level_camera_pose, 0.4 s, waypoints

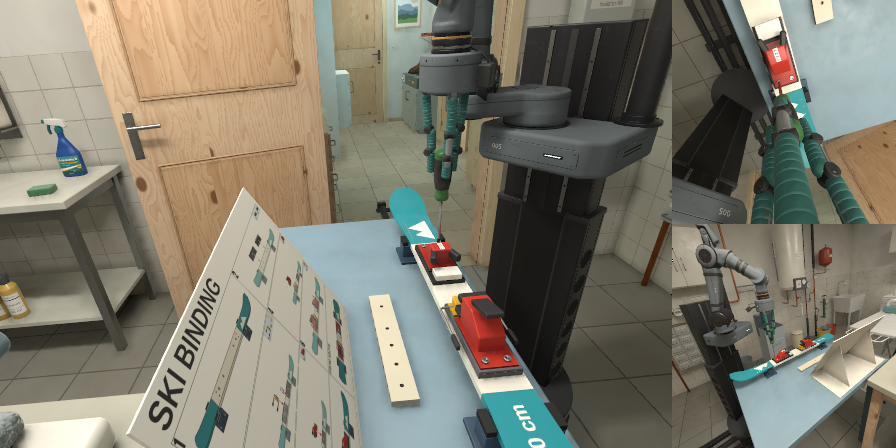R 189 234 688, 0 100 1, -88 1 -47, 31. Base. Camera 471, -3 45 89, 100 7 0
R547558422500600501412501453031 B500500500

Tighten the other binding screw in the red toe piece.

R548559422501600501410500543016
